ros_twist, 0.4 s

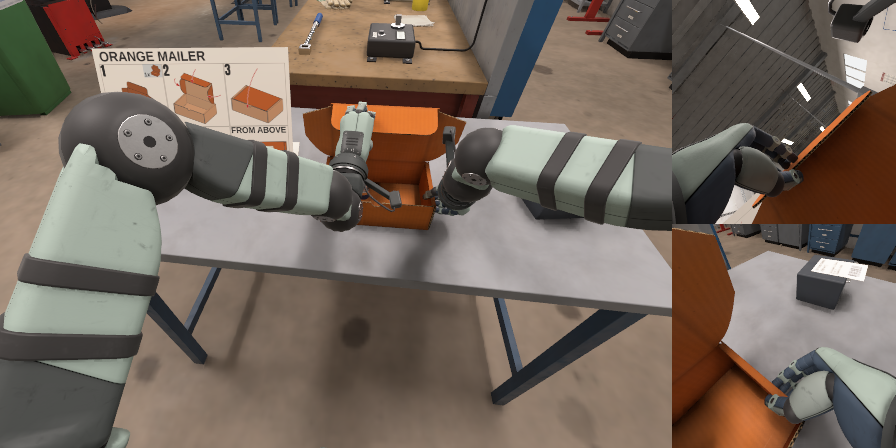R 634 -131 57, 53 51 -68, 25 -86 -45, 10, tips 12 26 104, 17 47 105, 4 49 105, -10 49 102. L 669 18 197, 95 -10 -30, -30 -1 -95, 10, tips 12 -26 105, 19 -47 106, 4 -50 106, -12 -50 105. Base. Camera 131 10 495, 68 9 -73, 12 -99 0

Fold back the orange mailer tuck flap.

right_twist: {linear: {x: 0.001, y: 0.000, z: -0.001}, angular: {x: 0.00, y: 0.00, z: 0.00}}
right_gripper: {position: 0.000}
right_thumb: {thumb_x: 0.000, thumb_y: 0.000, thumb_z: 0.000}
right_index: {index_x: 0.000, index_y: 0.000, index_z: 0.000}
right_middle: {middle_x: 0.000, middle_y: 0.000, middle_z: 0.000}
right_ring: {ring_x: 0.000, ring_y: 0.000, ring_z: 0.000}
left_twist: {linear: {x: 0.049, y: -0.001, z: -0.054}, angular: {x: 0.01, y: 0.32, z: -0.01}}
left_gripper: {position: 0.024}
left_thumb: {thumb_x: 0.000, thumb_y: 0.031, thumb_z: -0.002}
left_index: {index_x: 0.000, index_y: -0.041, index_z: -0.003}
left_middle: {middle_x: 0.000, middle_y: -0.033, middle_z: 0.001}
left_ring: {ring_x: 0.001, ring_y: -0.036, ring_z: -0.002}
cmd_vel: {linear: {x: 0.000, y: 0.000}, angular: {z: 0.000}}
